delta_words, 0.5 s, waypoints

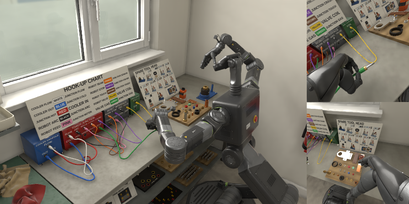R 406 642 1771, -15 79 -60, -70 34 63, 96, tips 15 -12 123, 21 106 124, 4 106 125, -13 107 122, -28 104 102. L 41 919 1347, 19 97 13, 58 0 -81, 0, tips 18 -38 106, 19 -53 108, 7 -43 68, -10 -40 61, -21 -39 55. Base. Camera 974, 1 47 88, 100 -2 0

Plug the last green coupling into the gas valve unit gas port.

R right 0t500500500 L left 1 up 2 tipaway 0t504474482i506525479m500499496r500499497l500498496 B500500500
